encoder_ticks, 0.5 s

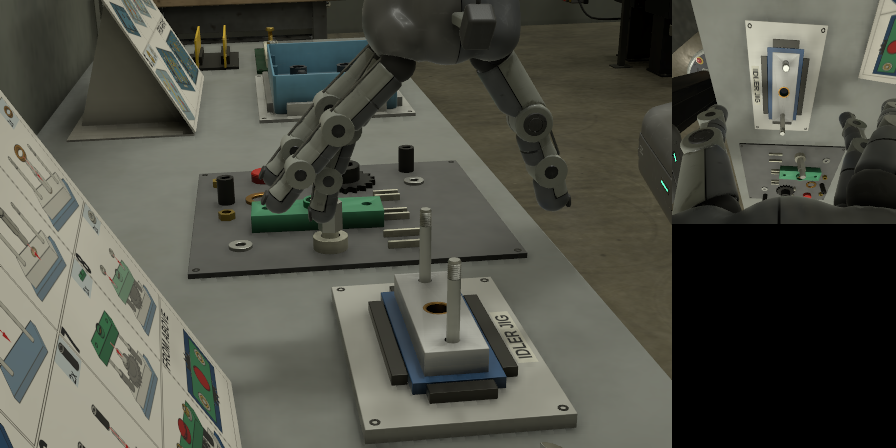R joints -20 8 25 116 -22 66 16, 383 302 1000, 0 0 -100, 98 22 0, 152, tips 0 -91 177, 30 123 158, 0 90 178, -30 124 158. Torso joints 696. Camera 372 994 1231, 12 -93 -35, -99 -12 -2
1821,2143,2333,3364,1793,2803,2234,152,0,-91,177,30,123,158,0,90,178,-30,124,158,696

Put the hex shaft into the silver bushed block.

1884,2112,2294,3372,1806,2824,2122,128,0,-76,176,30,124,157,0,72,178,-30,125,157,696
